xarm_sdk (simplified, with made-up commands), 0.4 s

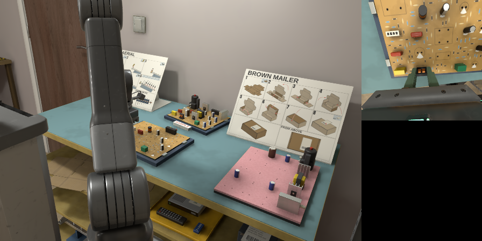R 445 347 49, 0 0 -100, -6 -100 0, 25. Base. Camera -286 -362 568, 77 49 -41, 54 -84 3
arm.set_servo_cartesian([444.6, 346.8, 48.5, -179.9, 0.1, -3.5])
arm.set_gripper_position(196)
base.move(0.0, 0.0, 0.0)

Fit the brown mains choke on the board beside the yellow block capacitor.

arm.set_servo_cartesian([443.6, 346.0, 32.1, -179.9, 0.1, -3.5])
arm.set_gripper_position(147)
base.move(0.0, 0.1, 0.0)
